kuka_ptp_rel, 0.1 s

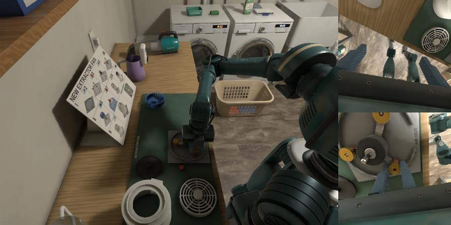R joints 64 51 -74 116 -107 93 166, 398 -199 53, 0 0 -100, -97 24 -1, 24. L joints 115 41 -100 100 -70 94 -122, 449 172 261, 0 0 -100, 0 -100 0, 110. Torso joints 465. Base. Camera 605 225 709, -17 -69 -70, -97 25 -2

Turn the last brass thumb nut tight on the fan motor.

R: PTP_REL {A1 0.01, A2 0.00, A3 -0.02, A4 0.00, A5 0.01, A6 -0.01, A7 0.22}
R: GRIP(17.7)
